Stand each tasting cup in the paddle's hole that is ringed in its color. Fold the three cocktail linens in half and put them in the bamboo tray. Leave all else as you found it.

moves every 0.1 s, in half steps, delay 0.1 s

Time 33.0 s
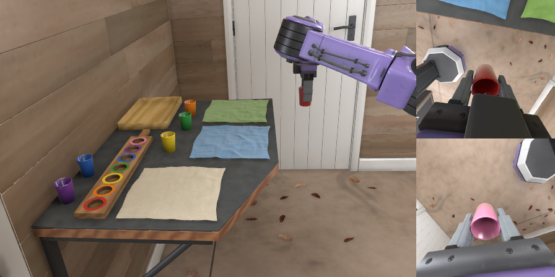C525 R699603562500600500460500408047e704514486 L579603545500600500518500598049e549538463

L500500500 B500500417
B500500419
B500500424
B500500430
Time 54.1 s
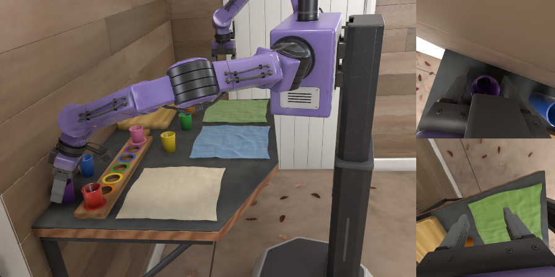C525 R509600635500600500596500472069e573493621 L390626454458591498495500600064e488550429

L500500502500500500497
hold
L500500500500500500497
hold
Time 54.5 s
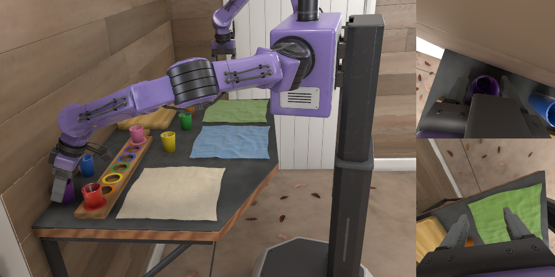C525 R509600635500600500596500472069e573493621 L390626454458591498495500600058e488550429

L500498500500500500497
hold
L500500500500500500497
L502500500
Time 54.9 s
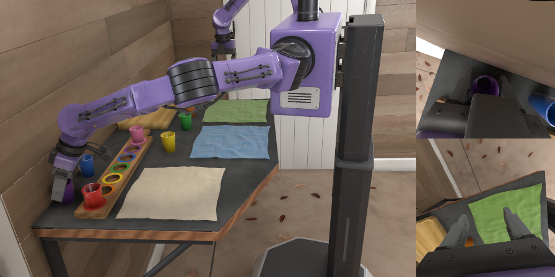C525 R509600635500600500596500472069e573493621 L390626454458591498495500600052e488550429

L502500500500500500497
hold
L500500500500500500497
hold
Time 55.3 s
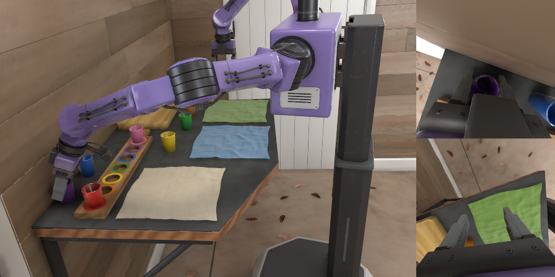C525 R509600635500600500596500472069e573493621 L390626454458591498495500600047e488550429

L500500500500500500497
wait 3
L502482500
L504460500
L506430499
